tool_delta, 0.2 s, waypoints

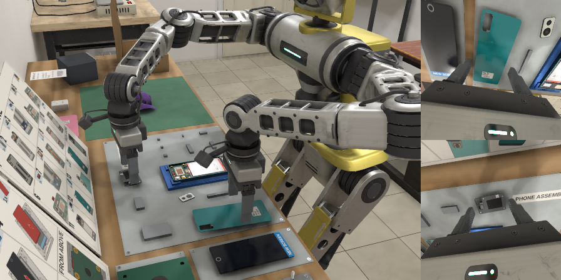R -190 564 844, 0 100 0, -40 0 92, 76. L 63 558 707, 0 100 0, -24 0 97, 81. Base. Camera 596, 0 50 87, 100 0 0

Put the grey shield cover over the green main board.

R500500510500500501500 B500500500
